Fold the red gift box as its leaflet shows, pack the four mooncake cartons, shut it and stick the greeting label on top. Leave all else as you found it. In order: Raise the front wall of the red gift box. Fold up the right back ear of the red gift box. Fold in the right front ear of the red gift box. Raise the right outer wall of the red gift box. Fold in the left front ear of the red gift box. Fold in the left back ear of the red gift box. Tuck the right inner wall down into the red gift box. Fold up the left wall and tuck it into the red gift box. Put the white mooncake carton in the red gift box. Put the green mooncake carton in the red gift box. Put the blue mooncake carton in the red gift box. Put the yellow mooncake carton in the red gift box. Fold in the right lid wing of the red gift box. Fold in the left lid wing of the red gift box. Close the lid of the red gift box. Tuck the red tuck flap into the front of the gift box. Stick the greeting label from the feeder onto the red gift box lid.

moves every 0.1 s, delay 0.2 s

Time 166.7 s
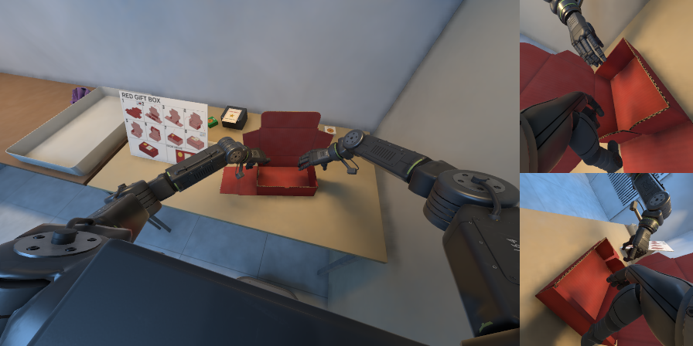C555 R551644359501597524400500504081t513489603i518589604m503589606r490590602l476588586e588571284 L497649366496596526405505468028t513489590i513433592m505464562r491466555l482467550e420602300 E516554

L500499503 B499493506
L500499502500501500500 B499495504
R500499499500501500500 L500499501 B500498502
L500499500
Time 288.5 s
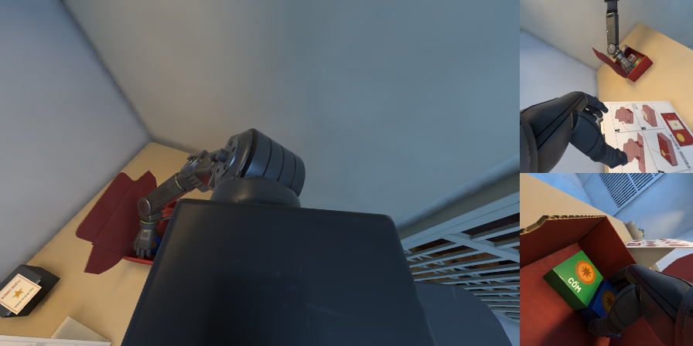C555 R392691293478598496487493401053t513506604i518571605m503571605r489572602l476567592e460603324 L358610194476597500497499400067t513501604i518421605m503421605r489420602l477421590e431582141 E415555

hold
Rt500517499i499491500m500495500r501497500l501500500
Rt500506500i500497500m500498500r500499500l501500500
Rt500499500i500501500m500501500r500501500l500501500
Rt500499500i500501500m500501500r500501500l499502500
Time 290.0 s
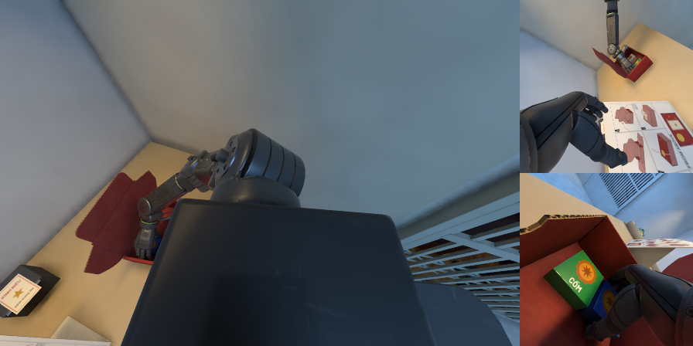C555 R392691293478598496487493401068t513499604i518579605m503579605r489579602l477580590e460603324 L358610194476597500497499400067t513501604i518421605m503421605r489420602l477421590e431582141 E415555

E531493
E564485
E596478
E616473
E620472
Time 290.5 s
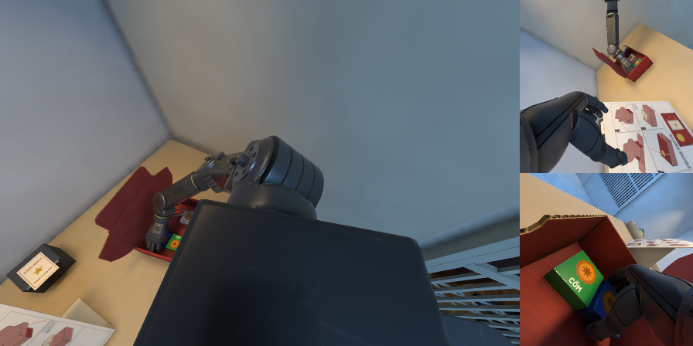C553 R404691309478598500471493405067t513499604i518579605m503579605r489579602l477580590e475604328 L354610217476597504481499402067t513501604i518421605m503421605r489420602l477421590e418582153 E424553

E605476
E575483
hold
hold
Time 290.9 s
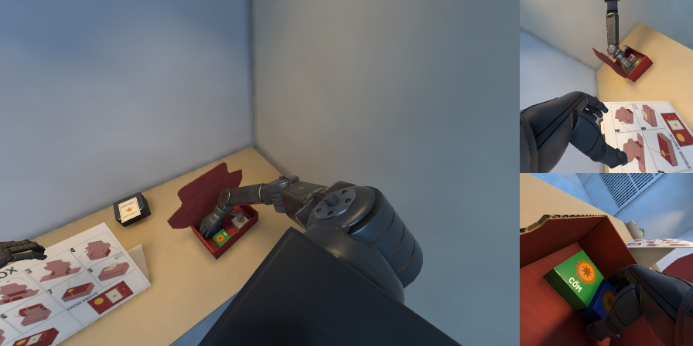C547 R452694343480598510429493430067t513499604i518579605m503579605r489579602l477580590e524606326 L364613285481597515437499422067t513501604i518421605m503421605r489420602l477421590e390584199 E452546

hold
hold
hold
hold
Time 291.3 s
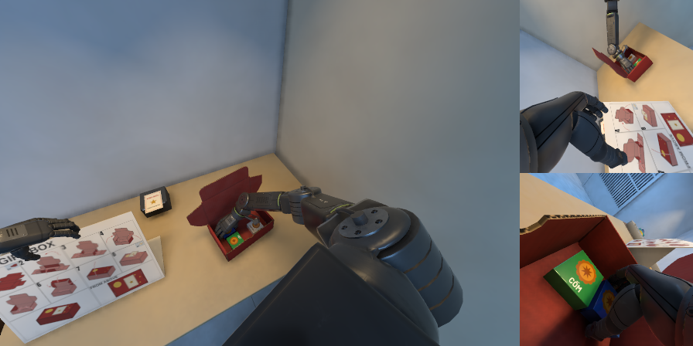C545 R463694347481598512423493437067t513499604i518579605m503579605r489579602l477580590e533606323 L370613298482597517430499429067t513501604i518421605m503421605r489420602l477421590e388585209 E458545

hold
R500480499
R501461499e525477520
R501445499
R503440497
R506437493
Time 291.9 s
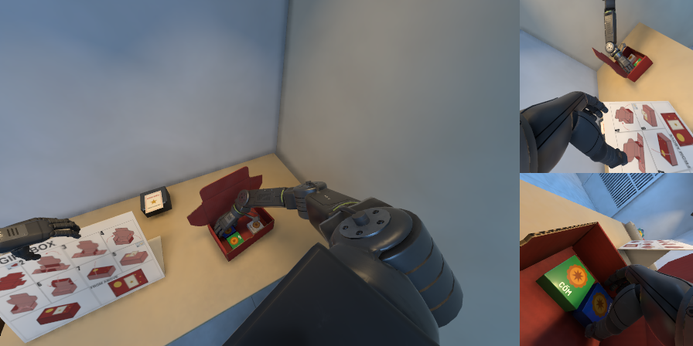C545 R463689347482597512423493437067t513499604i518579605m503579605r489579602l477580590e537604326 L370613298482597517430499429067t513501604i518421605m503421605r489420602l477421590e388585209 E458545

R509434489
R512432484e535459515
R515431481e535458511
R517432479e535459507
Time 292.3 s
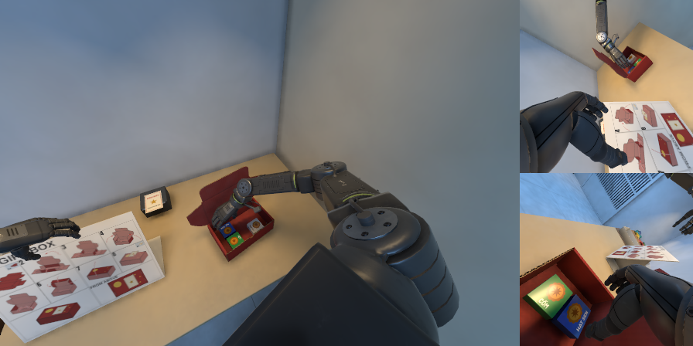C545 R464667345482597513423494437067t513499604i518579605m503579605r489580602l477580590e548592333 L370613298482597517430499429067t513501604i518421605m503421605r489420602l477421590e388585209 E458545

R517431478
R518432479499501500500
R519432484499502500500
R523438501499507500500
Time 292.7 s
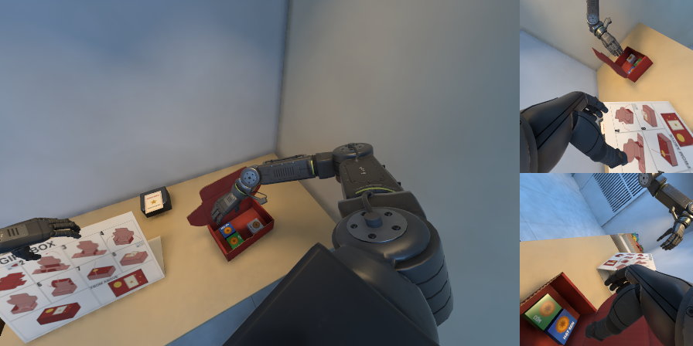C545 R468648340481597513423494437067t513499604i518579605m503579605r489580602l477580590e560578336 L370613298482597517430499429067t513501604i518421605m503421605r489420602l477421590e387585209 E458545

R527445519499513500500
R530456537499518500500
R531463549499521500500
R532469556499523500500
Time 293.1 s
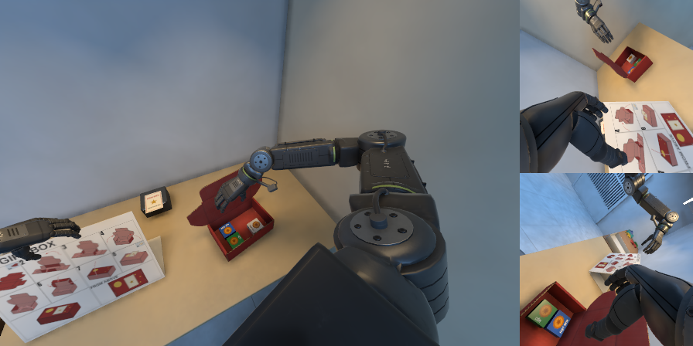C545 R477625341482597514417493445067t513499604i518579605m503579605r489580602l477580590e571568334 L370613298482597517430499429067t513501604i518421605m503421605r489420602l477421590e388585209 E458545

R532471558500523500500
R532472558501523500500
R530474555501523499500
R522481539500517499500
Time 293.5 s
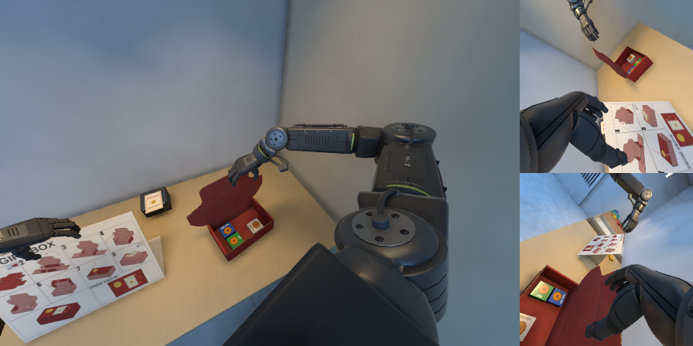C545 R487615359486598517406493467067t513499604i518579605m503579605r489580602l477580590e579561330 L370613298482597517430499429067t513501604i518421605m503421605r489420602l477421590e387585209 E458545

R513489521
hold
R501498501501501500500
hold
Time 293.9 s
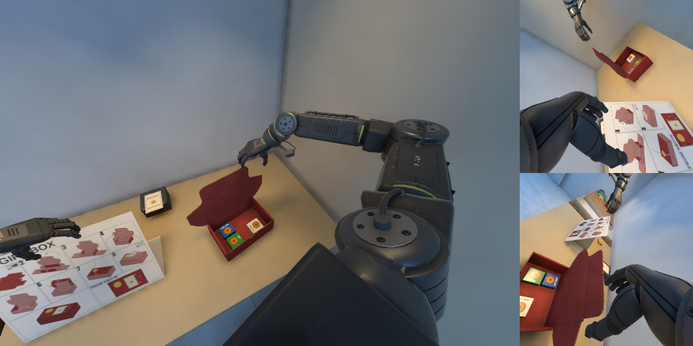C545 R493610371490598519402493484067t513499604i518579605m503579605r489580602l477580590e582558328 L370613298482597517430499429067t513501604i518421605m503421605r489420602l477421590e387585209 E458545

R500499499
B502501502
B506503508
B513506516
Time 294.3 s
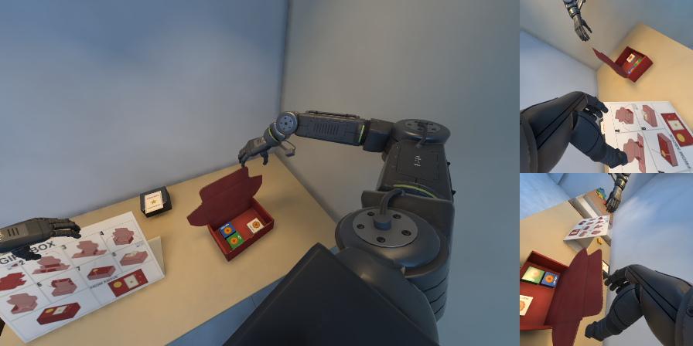C545 R494610371490598520401493484067t513500604i518579605m503579605r489580602l477580590e582558328 L370613298482597517430499429067t513501604i518421605m503421605r489420602l477421590e387585209 E458545

B521509525
B528512534
B533515541
B539518548
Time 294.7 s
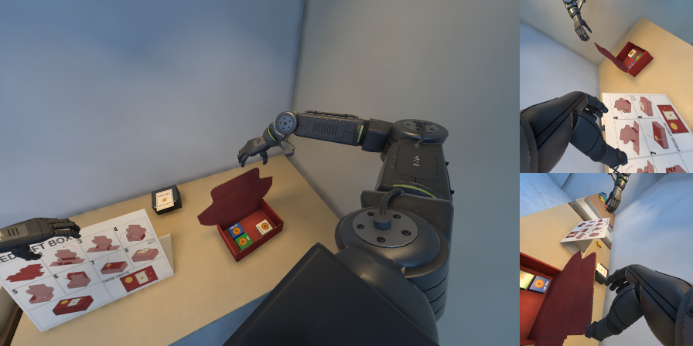C545 R493610372490598520402493484067t513499604i518579605m503579605r489580602l477580590e583558327 L369613298482597517430499429067t513501604i518421605m503421605r489420602l477421590e387585211 E458545

B543520554
B547522559
B550524562
B553526565
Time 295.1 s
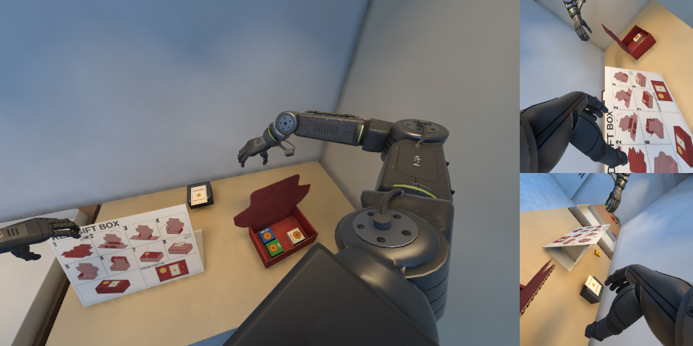C545 R493610371490598519401493484067t513499604i518579605m503579605r489580602l477580590e586558325 L369613298482597516430499429067t513501604i518421605m503421605r489420602l477421590e389585210 E458545

B554527567
B554527568
B553526567
B552525565
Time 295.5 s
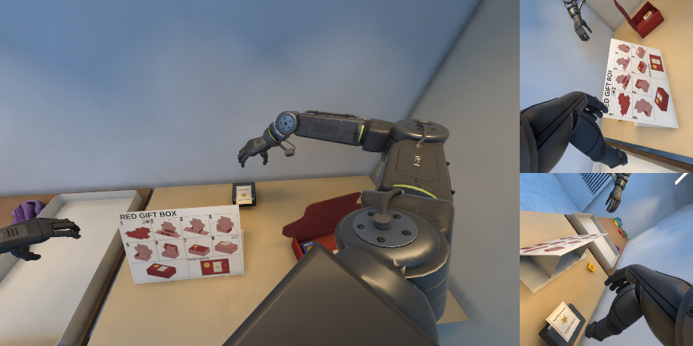C546 R493610371490598519401493484067t513500604i518579605m503579605r489580602l477580590e587558324 L370613298482597516430499429067t513501604i518421605m503421605r489420602l477421590e390585210 E458545

B550524562
B546522558
B542520553
B537518546
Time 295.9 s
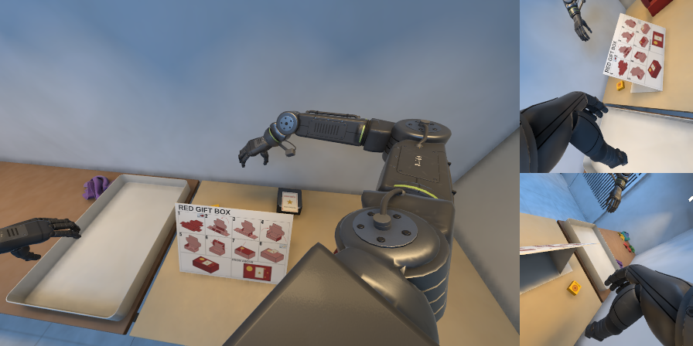C545 R494610371490598519401493484067t513500604i518579605m503579605r489580602l477580590e587558325 L370613298482597517430499429067t513501604i518421605m503421605r489420602l477421590e390585210 E458545

B532515539
B526511532
B520508524
B512505515
